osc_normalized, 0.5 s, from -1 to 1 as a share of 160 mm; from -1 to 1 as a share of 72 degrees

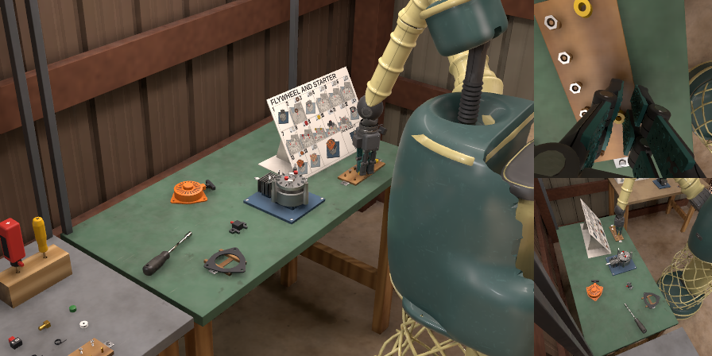R 574 -497 29, 0 0 -100, -85 52 0, 12. Base. Camera -509 1472 1279, 53 -69 -50, -79 -61 0

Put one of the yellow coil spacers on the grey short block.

[0.001, -0.001, 0.106, 0.000, 0.000, 0.000, 1.00, 0.000, 0.000, 0.000]
